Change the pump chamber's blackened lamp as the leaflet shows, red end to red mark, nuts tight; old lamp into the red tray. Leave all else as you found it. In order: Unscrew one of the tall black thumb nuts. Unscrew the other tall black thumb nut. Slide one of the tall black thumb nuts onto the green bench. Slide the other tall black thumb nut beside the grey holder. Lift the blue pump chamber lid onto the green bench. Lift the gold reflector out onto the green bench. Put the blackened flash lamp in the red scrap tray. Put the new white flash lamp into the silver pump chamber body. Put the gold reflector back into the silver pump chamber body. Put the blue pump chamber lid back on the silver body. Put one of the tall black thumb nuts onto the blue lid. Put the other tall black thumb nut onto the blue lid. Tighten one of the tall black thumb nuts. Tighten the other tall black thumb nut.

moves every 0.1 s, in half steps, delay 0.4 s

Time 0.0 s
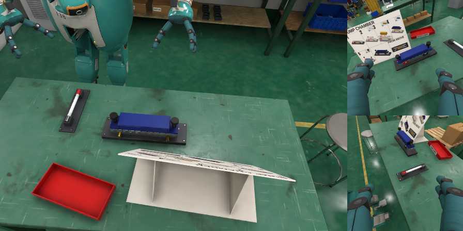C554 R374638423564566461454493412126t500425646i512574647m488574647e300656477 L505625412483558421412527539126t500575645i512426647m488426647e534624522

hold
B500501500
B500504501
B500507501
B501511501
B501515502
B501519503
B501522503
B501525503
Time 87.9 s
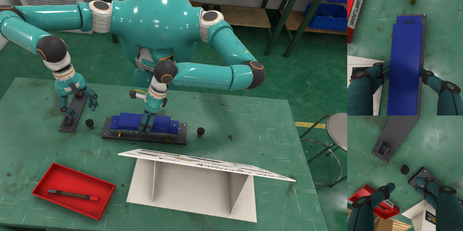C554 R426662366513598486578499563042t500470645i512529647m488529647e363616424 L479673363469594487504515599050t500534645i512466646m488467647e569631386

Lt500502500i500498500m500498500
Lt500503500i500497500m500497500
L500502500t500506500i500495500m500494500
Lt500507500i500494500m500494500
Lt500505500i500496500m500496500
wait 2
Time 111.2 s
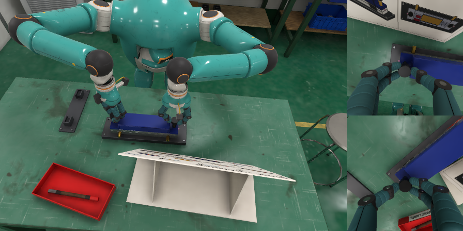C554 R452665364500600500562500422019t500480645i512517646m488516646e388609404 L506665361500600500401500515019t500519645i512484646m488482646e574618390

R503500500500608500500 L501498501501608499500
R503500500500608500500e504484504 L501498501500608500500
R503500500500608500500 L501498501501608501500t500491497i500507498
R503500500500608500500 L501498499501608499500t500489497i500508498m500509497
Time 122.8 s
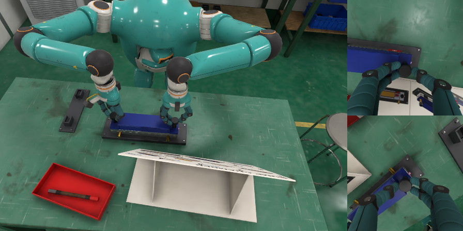C554 R452666364500600500425500567020t500480645i512518646m488517646e388619400 L506666361501600500600499502020t500520645i512484646m488483646e574607393

R499498501499582499500i500480492 L496496501501582501500
R499498501499598499500e500488503 L496496501500600500500
R499498501500602500500 L497496503500604500500
R500498503500602500500 L497496503501606501500e504508499
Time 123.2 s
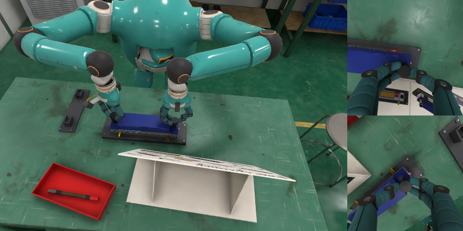C554 R452666364500600500430500572018t500482644i512517646m488516645e388619400 L506666361501600500600499496018t500519644i512484645m488484645e574607393

R500498503500602500500 L497496503501606501500
R500498503499602499500 L497496503500604500500
R500498503499602499500e497486506 L497496503500604500500
R500498503500602500500 L497496503500604500500
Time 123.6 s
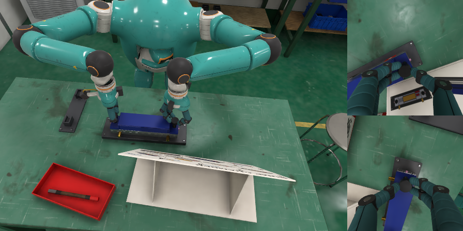C554 R452666364500600500497500600018t500482644i512517646m488516645e388617401 L506666361500600500571500430018t500519644i512484646m488484645e574610392

R501498504500602500500 L497496503501604501500e501506499
R501498504500602500500 L499496504501606501500
R501498504500602500500 L499496504500606500500
R503498503500602500500e501486504 L499496504500604500500
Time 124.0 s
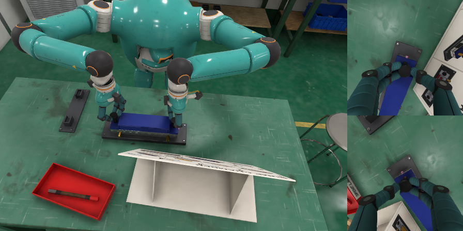C554 R452666364500600500568500573018t500481644i512516646m488516645e387615402 L506666361500600500501500400018t500519644i512484646m488484645e575613391

R503498503499602499500 L499496504500604500500
R503498503499602499500 L499496504500604500500e497506497
R503498503500602500500 L500496503501604501500
R503498503500602500500e503486503 L500496503501606501500i500519492
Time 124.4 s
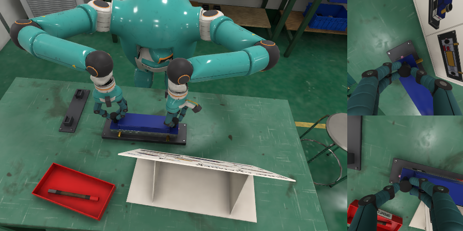C554 R452666364500600500600500504018t500481644i512516646m488516645e388613402 L506666361500600500430500428018t500519644i512484646m488484646e575615391

R504498501499602499500 L500496503500606500500
R504498501499602499500 L500496503500604500500
R503498500500602500500e504484504 L500496503500602500500
R503498500500602500500 L501496501500602500500e499504499
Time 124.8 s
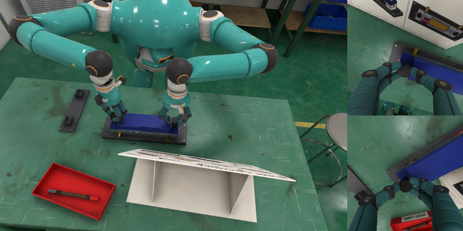C554 R452666364500600500573500432018t500481644i512516646m488516645e388610403 L506666361500600500400500498018t500519644i512484646m488484646e574618390

R503498500499600499500 L501496501500600500500
R503498500499592499500 L500496500501592499500
R503498500500578500500 L500496500503580500500
R503498500500548500500 L500496500501548501500
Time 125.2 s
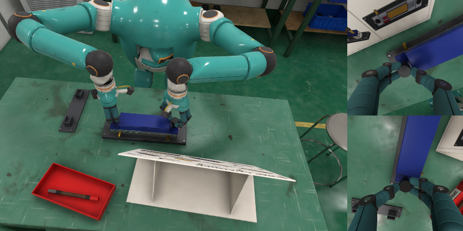C554 R452666364500600500504500400018t500481644i512516646m488516645e388607404 L506666361500600500428500570017t500518644i512484646m488483646e574620390

hold
hold
L500496500500502500500
Rt500519492i500485495m500486495 Lt500481492i500515494m500514495
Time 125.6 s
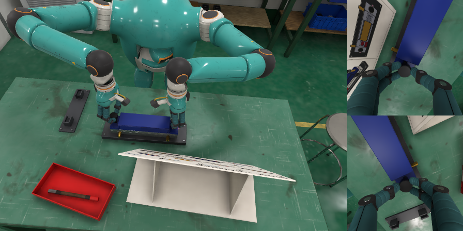C554 R452666365500600500445500416018t500482644i512516646m488516646e389606404 L506666361500600501483500599017t500518644i512484646m488484646e574621389

Rt500507498i500495499m500495499 Lt500493498i500505499m500505499
Rt500499500i500501500m500501500 Lt500501500i500499500m500499500
Rt500498500i500502500m500502500 L500498500t500502500i500498500m500498500
Rt500497499i500503499m500502499 Lt500503499i500497499m500497499
Rt500496500i500504500m500503500 Lt500503500i500496500m500496500
Rt500491500i500510500m500510500 Lt500509500i500490500m500490500
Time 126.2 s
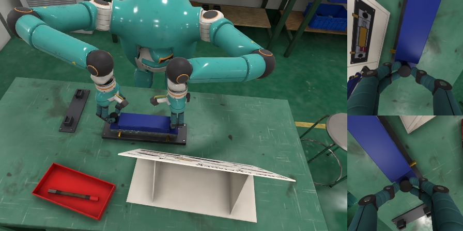C554 R452666365500600500443500418019t500481645i512517646m488517646e389606404 L506666361500600500486500599019t500519645i512483646m488483646e574621389

Rt500493501 Lt500507501
hold
hold
R500496500 L500496500
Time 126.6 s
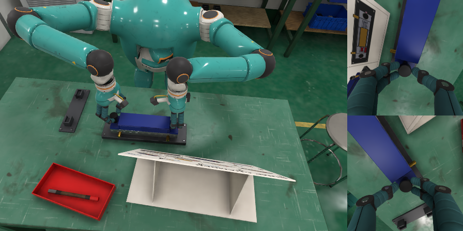C554 R452666364500600500442500418027t500477644i512521646m488521646e389606404 L506665361500600500486500599027t500523645i512479646m488479646e574621389

R499478501t500499500e503484506 L501478501
R496458504499500499500t500495500i500504500m500504500 L504456504499500501500t500505500i500495500m500496500
R483448520493500499500t500487500i500513500m500513500 L518448518492500503500t500513500i500487500m500487500
R469450540486500497500t500487500i500513500m500513500 L535452535486500503500t500514500i500487500m500487500e547470530
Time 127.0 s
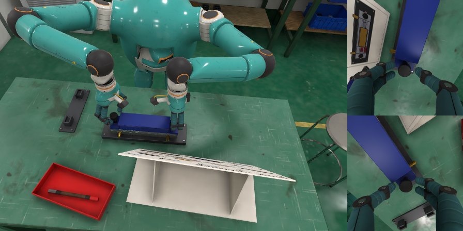C554 R452666365500600500442500418041t500471645i512529646m488529646e389605404 L506665361500600500486500599041t500529645i512472646m488471646e574621389

R458454554480500497500 L547454549482500504500e567468544
R451454561477500497500m500504500 L554456556477500506500t500504500
R448456564477500497500t500498500 L557456559477500506500i500498500
R449458562477500497500 L557458556480500506500
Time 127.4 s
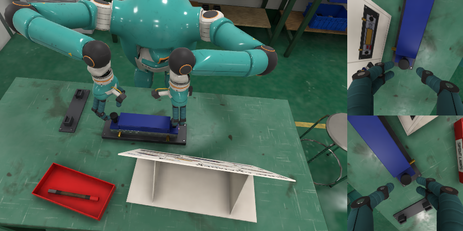C554 R450657367501600496442497418057t500462645i512536646m488537646e383600411 L509656364499600496487504599057t500538646i512464646m488464646e579616393

R456462555480500497500 L550462549483500506500
R463468545486500497500 L540470542484500504500
R479482524493500499500 L523482523
R494494506 L508494506
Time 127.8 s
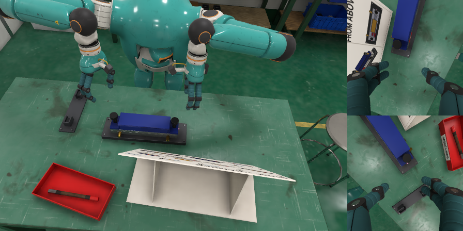C554 R439646380503598478442484420069t500456645i512542646m488542646e368598428 L521646376494598479486520597069t500544646i512458646m488458646e596611406

L500500497500500500500
hold
hold
hold
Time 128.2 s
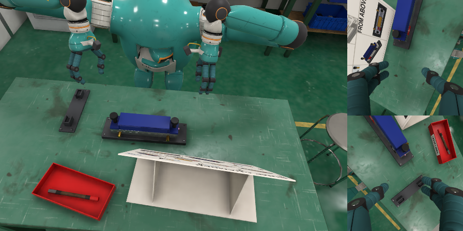C554 R433640388505595468442477422069t500456645i512542646m488542646e362599436 L528640383492595470485529595069t500544646i512458646m488458646e602609414

hold
hold
hold
hold
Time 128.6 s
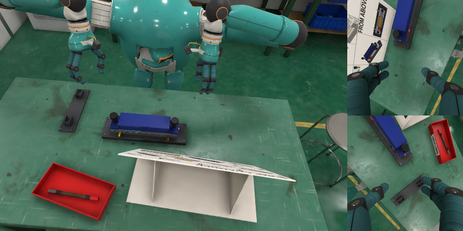C554 R433640388505595469442477422069t500456645i512542646m488542646e362599436 L528640383491595469485529594069t500544646i512458646m488458646e602609413

hold
hold
hold
hold
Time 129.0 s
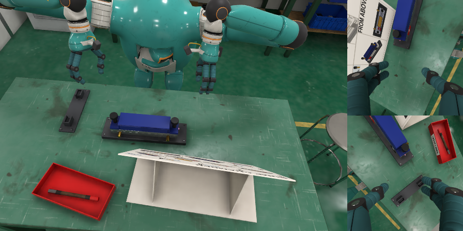C554 R433640388505595469442478422069t500456645i512542646m488542646e362599436 L528640383492595469485529595069t500544646i512458646m488458646e602609413

hold
hold
hold
hold
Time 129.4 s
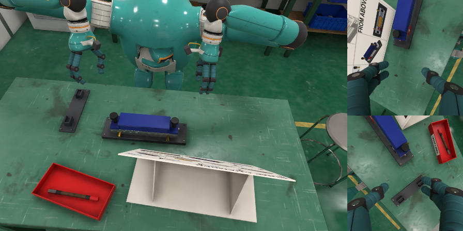C554 R433640388505595469442478422069t500456645i512542646m488542646e362599436 L528640383492595469485529595069t500544646i512458646m488458646e602609413

done
